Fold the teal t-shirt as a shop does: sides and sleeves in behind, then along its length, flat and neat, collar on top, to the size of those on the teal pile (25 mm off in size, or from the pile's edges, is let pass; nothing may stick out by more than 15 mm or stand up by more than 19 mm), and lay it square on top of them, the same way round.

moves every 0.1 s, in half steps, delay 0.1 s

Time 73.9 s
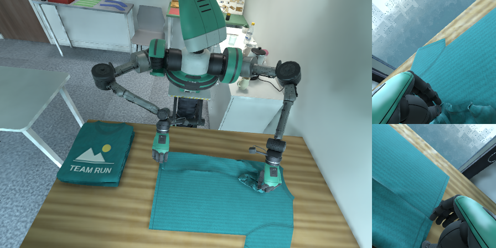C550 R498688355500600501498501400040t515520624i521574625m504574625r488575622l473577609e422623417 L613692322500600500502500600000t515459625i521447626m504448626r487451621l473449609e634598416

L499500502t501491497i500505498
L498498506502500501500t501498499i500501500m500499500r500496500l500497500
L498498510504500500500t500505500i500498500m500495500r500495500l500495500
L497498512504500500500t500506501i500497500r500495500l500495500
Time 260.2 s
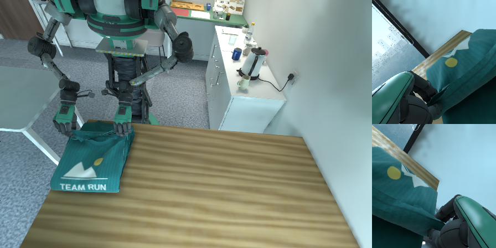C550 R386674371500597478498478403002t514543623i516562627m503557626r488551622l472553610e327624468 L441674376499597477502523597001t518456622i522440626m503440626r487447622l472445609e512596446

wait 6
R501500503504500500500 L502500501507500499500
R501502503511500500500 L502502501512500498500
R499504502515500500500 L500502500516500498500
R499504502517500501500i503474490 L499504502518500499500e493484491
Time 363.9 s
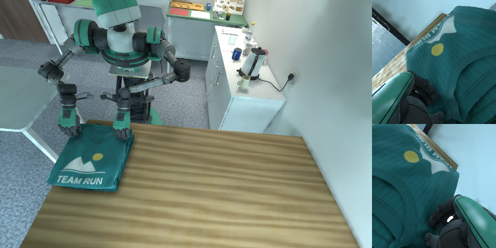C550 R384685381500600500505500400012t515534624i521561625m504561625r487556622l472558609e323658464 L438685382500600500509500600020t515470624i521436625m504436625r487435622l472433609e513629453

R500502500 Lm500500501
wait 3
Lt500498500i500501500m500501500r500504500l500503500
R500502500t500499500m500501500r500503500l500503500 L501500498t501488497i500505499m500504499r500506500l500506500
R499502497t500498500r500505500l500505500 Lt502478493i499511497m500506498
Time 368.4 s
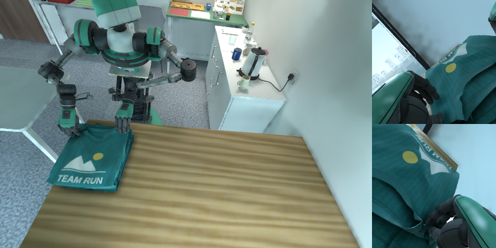C550 R384685380500600500505500400000t515547621i525555625m504556625r487551622l472553609e324658464 L439678385495590456510544589023t514472625i521434625m504434626r487434622l473432609e523634461

L501500513484502502500
L499502513486500503500
L500500511486500503500
L500500511488500502500
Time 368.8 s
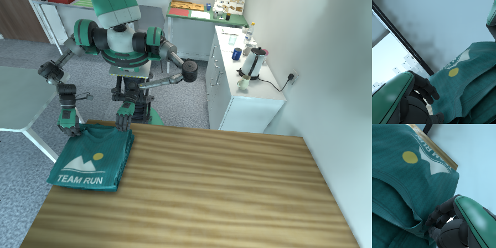C550 R384685380500600500505500400000t515547621i525555625m504556625r487551622l472553609e324658464 L439678387493584446510554584023t514472624i521434625m504434626r487434622l473432609e524637463

L501500509491502501500
hold
L500500500498500499500
hold
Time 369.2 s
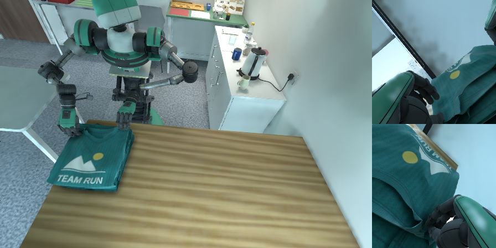C550 R384685380500600500505500400000t515547621i525555625m504556625r487551622l472553609e324658464 L439678388492581442510559580023t514472624i521434625m504434626r487434622l473432609e525638464

hold
L497498503t501501500m500499500r500499500l500499500
L493498506t501502500i500499500m500498500r500498500l500498500
L491498507497500501500
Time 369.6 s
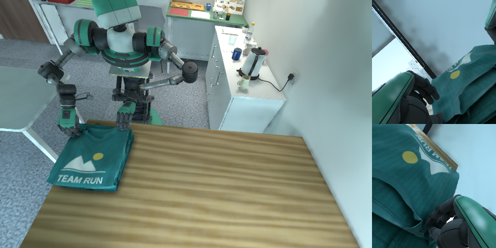C550 R384685380500600500505500400000t515547621i525555625m504556625r487551622l472553609e324658464 L439678388493581442510559580024t515472624i521434625m504434626r487433622l473431609e525638464

L489498506t500502500
L489498506i500499500l500499500
L488498508498498499500t500501500i500499500m500499500r500499500l500499500
L488498508i500499500
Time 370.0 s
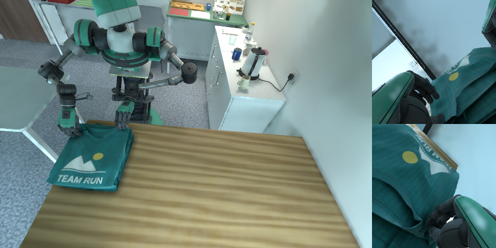C550 R384685380500600500505500400000t515547621i525555625m504556625r487551622l472553609e324658464 L436678390493580441510560580027t515474624i521432625m504432626r487432622l473430609e523639462

L488498508t500501500i500499500m500499500r500499500l500499500
L489498506497500501500e492498493
L490500509
L491500507
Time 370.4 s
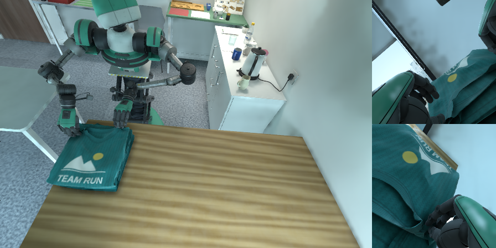C550 R384685380500600500505500400000t515547621i525555625m504556625r487551622l472553609e324658464 L434677391493579439509561579029t515475624i521431625m504431626r487431622l473429609e522639461

L491500507498498499500
L490502504
L491506505
L492512503
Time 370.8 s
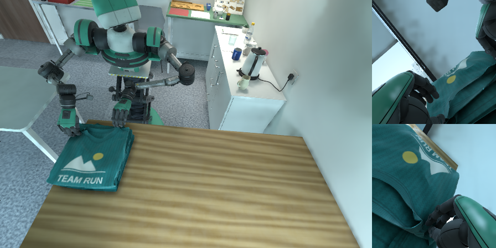C550 R384685380500600500505500400000t515547621i525555625m504556625r487551622l472553609e324658464 L432678392494579439509562578029t515475624i521431625m504431626r487431622l473429609e520640460

L492514503500498500500
L492516503
L494514504
L497512501
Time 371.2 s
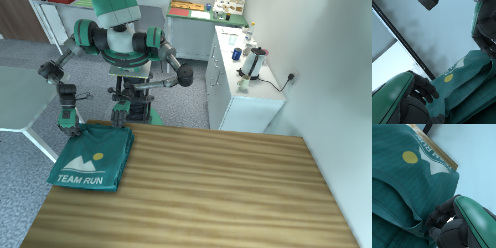C550 R384685380500600500505500400000t515547621i525555625m504556625r487551622l472553609e324658464 L431681393494579439508562578029t515475624i521431625m504431626r487431622l473429609e518642459

hold
L499502497
hold
L500500496
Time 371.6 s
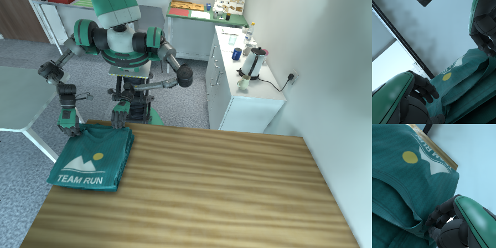C550 R384685380500600500505500400000t515547621i525555625m504556625r487551622l472553609e324658464 L430682393494579439508562578029t515475624i521431625m504431626r487431622l473429609e518643459

L500500494
L500500494
L499500493500498500500
L499500491
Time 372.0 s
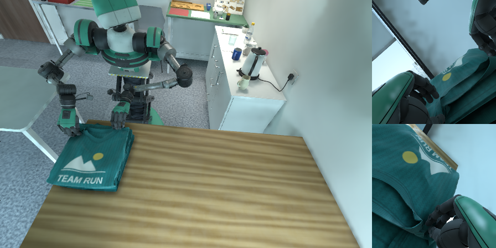C550 R384685380500600500505500400000t515547621i525555625m504556625r487551622l472553609e324658464 L430682392494579439508562578029t515475624i521431625m504431626r487431622l473429609e517643458

L502500490
L504500491
L504498491
L501498492e499492497
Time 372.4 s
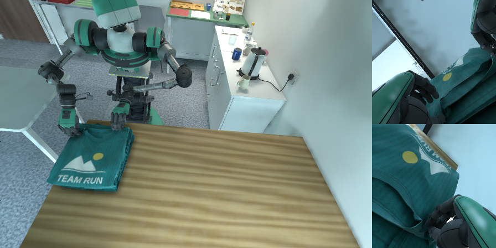C550 R384685380500600500505500400000t515547621i525555625m504556625r487551622l472553609e324658464 L431683390495579439507562578029t515475624i521431625m504431626r487431622l473429609e517643458

L501500492
hold
hold
hold
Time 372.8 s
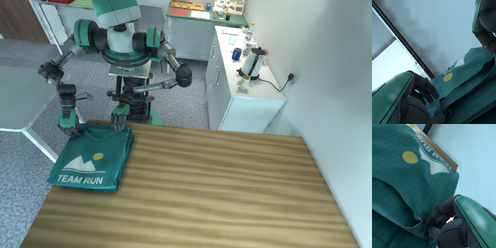C550 R384685380500600500505500400000t515547621i525555625m504556625r487551622l472553609e324658464 L431683388495579439507562578029t515475624i521431625m504431626r487431622l473429609e517642458

L501500498506500500500
L502500496513500499500t500499500
L502498496518500499500
L500500496518500499500i500501500m500501500r500501500l500501500
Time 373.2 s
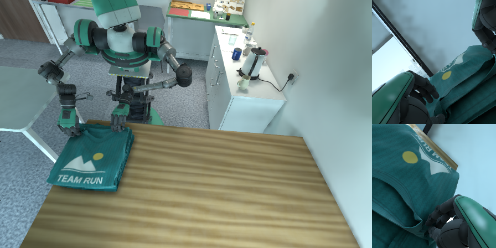C550 R384685380500600500505500400000t515547621i525555625m504556625r487551622l472553609e324658464 L431683388495583445508555583029t515475624i521431625m504431626r487431622l473429609e517641458

L500500496516500498500
L500500496516500498500t500499500r500502500l500502500
L502500496518500499500i500501500r500501500l500501500
L500500496518500499500m500501500r500502500l500502500
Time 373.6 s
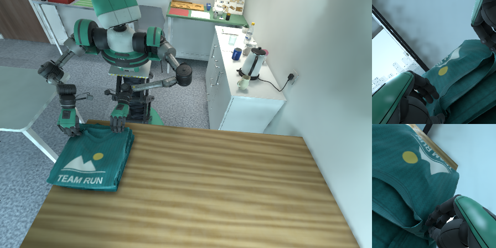C550 R384685380500600500505500400000t515547621i525555625m504556625r487551622l472553609e324658464 L431683388496589455508545589027t515474624i521432625m504432626r487432622l472430609e516639457

L500500496516500498500i500501500r500501500l500501500
L500500496516500498500t500499500r500502500l500502500e493482491
L500500494518500499500i500501500m500501500r500500499l500500499
L502500494516500498500t500497500i500503500m500503500r500502500l500502500
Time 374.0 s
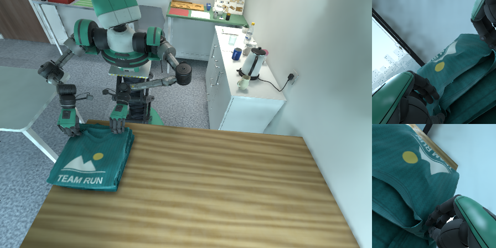C550 R384685380500600500505500400000t515547621i525555625m504556625r487551622l472553609e324658464 L431684387497594466509534594025t515473624i521433625m504433626r487434622l472432609e515636455

L502500496512500498500t501488497i500506499m500504499r500505500l500505500
L499500502504500500500t502475492i499513496m500507497r500506500l500506500
Lt504465485i499518493m500510496r500505500l500505500
L501498503t503473487i499515494r500503500l500503500
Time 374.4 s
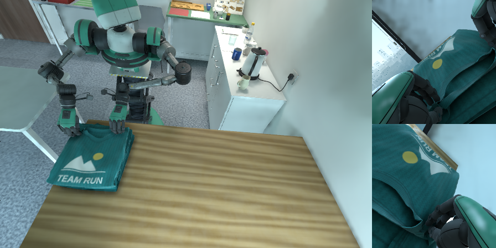C550 R384685380500600500505500400000t515547621i525555625m504556625r487551622l472553609e324658464 L431684387497596471509529595001t517456620i521441623m504440623r487439622l472437609e515635455

Li500514495m500507498r500503500l500503500
hold
L501500503502500501500t502479489i499516494m501507498r500503500l500503500
Lt502479489m501507498
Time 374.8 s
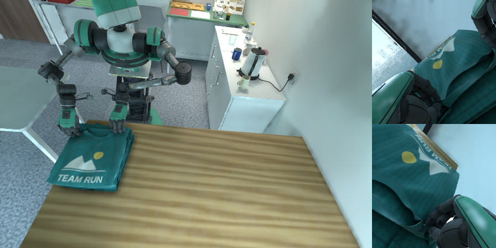C550 R384685380500600500505500400000t515547621i525555625m504556625r487551622l472553609e324658464 L431684387497596471509529595000t517455620i522441624m504442623r487442622l472440609e515635455

Lt502478489i498517494r500503500l500502500
L499500502501500498500t503478488m500508497l500502500
L501500503t503477488i500518493r500502500
Lt503476487i500519493m501508497r500502500l501502500
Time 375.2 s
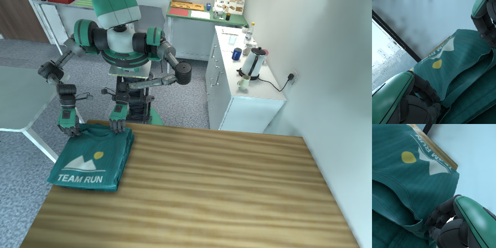C550 R384685380500600500505500400000t515547621i525555625m504556625r487551622l472553609e324658464 L431684388498596472509528596000t517455621i521441625m503443624r487445622l472443609e515635455

L502500501502500501500m501508497
Lm501508497l500502500
Lt502475487i496519492r500501500l500502500
Lr500502500
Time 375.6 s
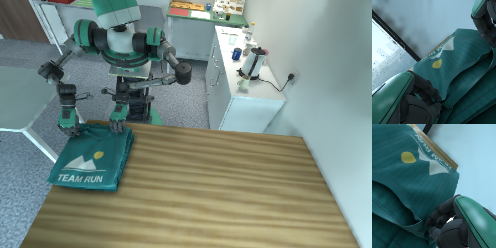C550 R384685380500600500505500400000t515547621i525555625m504556625r487551622l472553609e324658464 L431684388497596473509527596000t517455621i522442625m504445624r487447622l472445609e515635455

Lt502475486i497520492m500508497
Lm501508497l500501500
Lt504475486
Lt504474486
Li503522491m501508497
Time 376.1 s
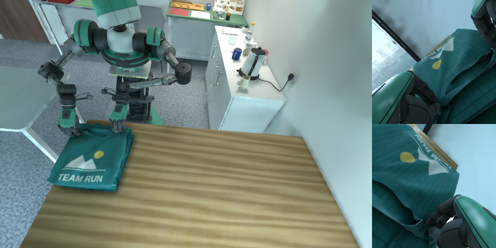C550 R384685380500600500505500400000t515547621i525555625m504556625r487551622l472553609e324658464 L431684388497596473509528596000t516455622i517441626m503446624r487449622l472447609e515635455

Lr500501500l500501500
hold
Lt504473485
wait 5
R499498502 L499498502
R501496503498500499500 L499496502498500499500
R501494503496500500500 L499494502
R500494504494500500500 L499492502497500501500
R500492504494500500500 L499492502
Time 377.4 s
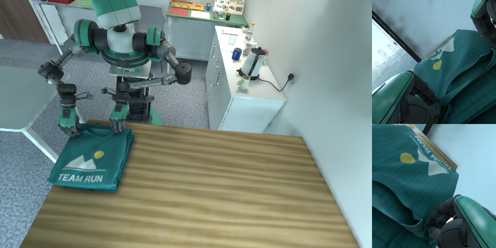C550 R384684381500600498505498400000t515548621i525554625m504556625r487551622l472553609e323658464 L431683388497596472509528595000t516455622i517441626m503446624r487449622l472447609e515635455

R500490504494500500500 L499492502497500501500
R500488504496500500500 L499492502
R500490504496500500500 L500490500496500498500
R500490504494500500500 L500490500
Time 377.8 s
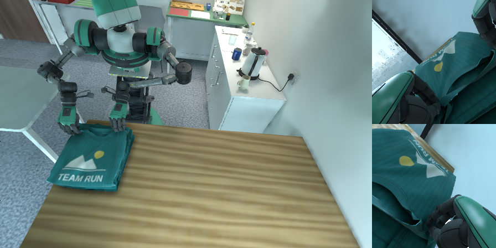C550 R384682381501600495505495400000t515548621i525554625m504556625r487551622l472553609e322658465 L431681388497595470509530595000t516455622i517441626m503446624r487449622l472447609e515634455

R500490504494500500500 L499490502496500500500
R500490506494500500500 L498490504
R500490506494500500500 L499490502497500501500
R500492504494500500500 L499492502
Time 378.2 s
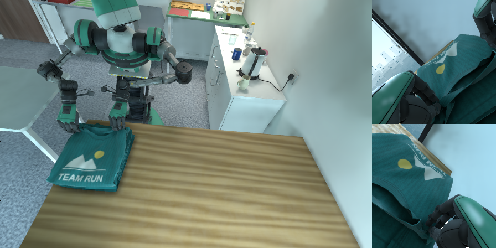C550 R384680382501600490505490401000t515548621i525554625m504556625r487551622l472553609e320658467 L431680388497595468509532594000t516455622i517441626m503446624r487449622l472447609e516634455

R501492503496500500500 L499492502498500499500
R501492503496500500500 L499494502
R501492503 L499494502497500501500
R499496502
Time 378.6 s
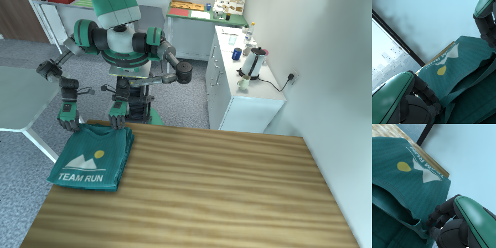C550 R384679383501599487505487401000t515548621i525554625m504556625r487551622l472553609e320658467 L431678388497594467509533594000t516455622i517441626m503446624r487449622l472447609e516634455

R499498502 L500498500
hold
hold
hold
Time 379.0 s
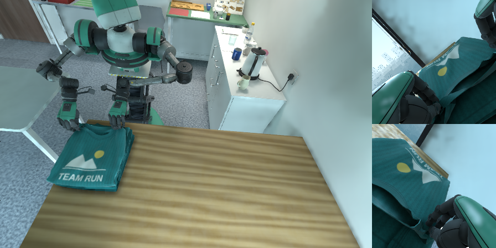C550 R384678383501599487505487401000t515548621i525554625m504556625r487551622l472553609e319658467 L431678388496594466509534594000t516455622i517441626m503446624r487450622l472448609e516634455

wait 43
Lm501509496
hold
hold
hold
Li503523491
hold
Lr500501500
Ll500501500
Lt504472485
hold
hold
Li503523490
Lt504472484
hold
Li500524490
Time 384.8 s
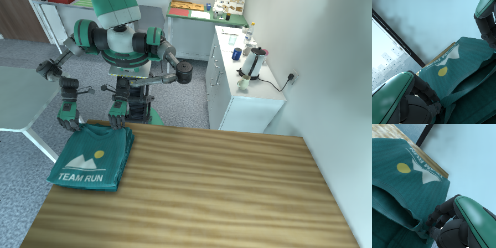C550 R384678383501599487505487401000t515548621i525554625m504556625r487551622l472553609e319658467 L431678388496594466509534594000t518454622i520441626m504448624r487450622l472448609e516634455

Lr500501500
hold
Lm501507497l500501500
hold
hold
hold
Lt501472484
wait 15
R501498503498500499500 L499500502
R500498504 L500500504
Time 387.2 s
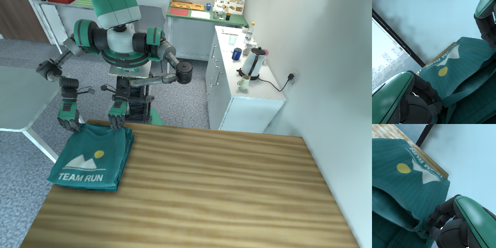C550 R384678383501599487505487401000t515548621i525554625m504556625r487551622l472553609e319658467 L431678388496594466509534594000t519454622i522441627m504449624r487451622l472449609e516634455

R500498506496500500500 L499500508498500499500
R500498506 L501500509
R499500508496500500500 L501500509
R499500508 L501500509
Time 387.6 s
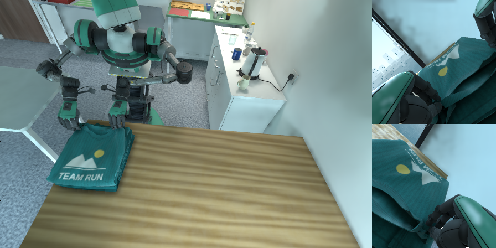C550 R384678384501599484505484401000t515548621i525554625m504556625r487551622l472553609e318659469 L431678389497594465509535593000t519454622i522441627m504449624r487451622l472449609e516634456

R501500509496500500500 L499500508
R501498509496500500500 L499500508497500501500
R501498509496500500500 L501500509
R499498508496500498500 L503500510
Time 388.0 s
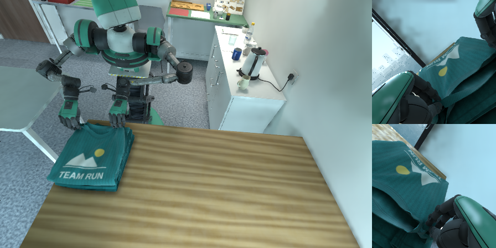C550 R384678385501598481505481402000t515548621i525554625m504556625r487551622l472553609e317659470 L430678391496593464509536593000t519454622i522441627m504449624r487451622l472449609e517635456

R499498508496500498500 L501500509
R501498509496500500500 L501502509498500499500
R501498509496500500500 L501502509
R500500506496500500500 L501500507e500494500
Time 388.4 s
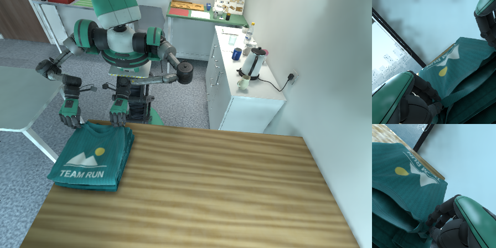C550 R384678387501598478505478403000t515548621i525554625m504556625r487551622l472553609e316660472 L431679393497593463509537593000t519454622i522441627m504449624r487451622l472449609e517635457

R500498506 L500498506
R500500504498500499500 L498498506
R498500504
hold
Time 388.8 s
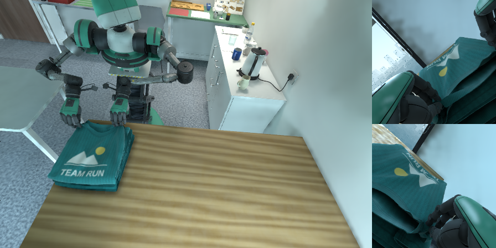C550 R384678388501597476505476403000t514548621i525554625m504556625r487551622l472553609e315660473 L431679394497593463509537592000t519454622i522441627m504449624r487451622l472449609e517634457

hold
R502498501
hold
hold
hold
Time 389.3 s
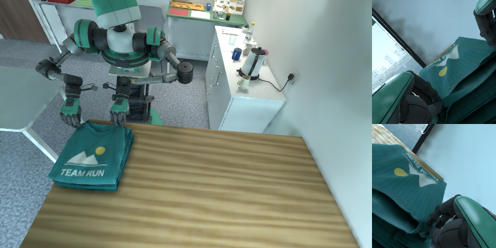C550 R384678388501597476505476403000t514548621i525554625m504556625r487551622l472553609e315660473 L431679394497593463509537592000t519454622i522441627m504449624r487451622l472449609e517634457

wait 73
R499500502 L501500503
R500502506
R499502508502500501500 L502502505
R501502509 L501504507
R501502507502500501500 L501506507
R501504507503500499500 L502506505502500501500
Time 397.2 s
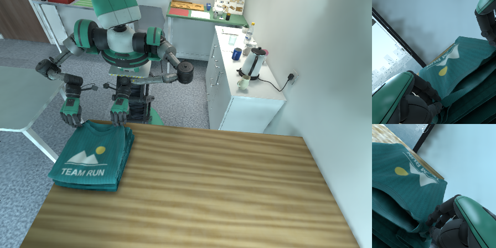C550 R384678389501597477505477403000t514548621i525554625m504556625r487551622l472553609e315660473 L431679395497593463509537592000t519454622i522441627m504449624r487451622l472449609e518635457

R500506506503500499500 L502504505
R500506506503500499500 L500504504
R500506506504500502500 L500506504503500499500
R498506506 L500508504
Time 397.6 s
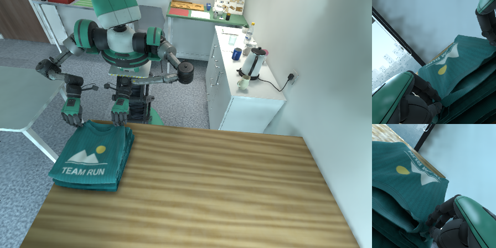C550 R384680391502598479505479402000t514548621i525554625m504556625r487551622l472553609e315660474 L431681395496593464509536593000t519454622i522441627m504449624r487451622l472449609e518635457

R498508504502500501500 L500508504
R498510504503500499500 L500508504
R498508504 L503508503
R499508502502500501500 L503508503
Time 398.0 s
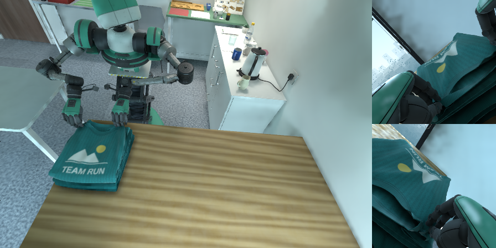C550 R384682391501598481505481402000t514548621i525554625m504556625r487551622l472553609e314661474 L431682396497594465509535593000t519454622i522441627m504449624r487451622l472449609e518636457

R499508502502500501500 L501508503502500501500
R501510503 L501508503
R499510502502500501500 L502508501
R499508502 L502506501
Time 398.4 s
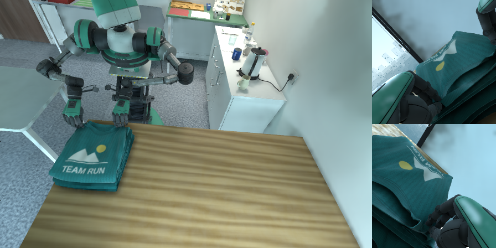C550 R384684392501598482505482402000t515548621i525554625m504556625r487551622l472553609e315661474 L432684396497594466509535593000t519454622i522441627m504449624r487451622l472449609e518637458

L500504500
hold
hold
hold
